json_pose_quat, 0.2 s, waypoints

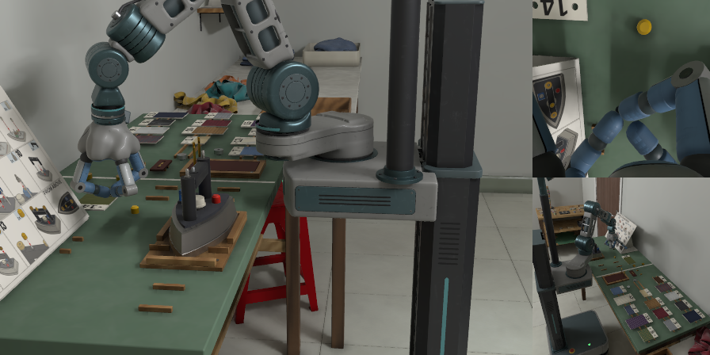R 480 282 54, 9 -8 -99, -74 67 -12, 128, tips 0 -126 136, 10 0 130, 0 21 125, -11 0 131. Base. Camera -13 1470 493, 15 -94 -31, -99 -15 -2
{"arm": {"position": [0.480, 0.282, 0.054], "rotation": [0.027, -0.405, 0.912, -0.055], "gripper": 0.128, "thumb": [0.000, -0.126, 0.136], "index": [0.010, 0.000, 0.130], "middle": [0.000, 0.021, 0.125], "ring": [-0.011, 0.000, 0.131]}, "base": [0.000, 0.000, 0.000]}

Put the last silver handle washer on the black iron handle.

{"arm": {"position": [0.445, 0.278, 0.102], "rotation": [0.029, -0.433, 0.899, -0.054], "index": [0.009, 0.000, 0.129], "ring": [-0.008, 0.000, 0.130]}}
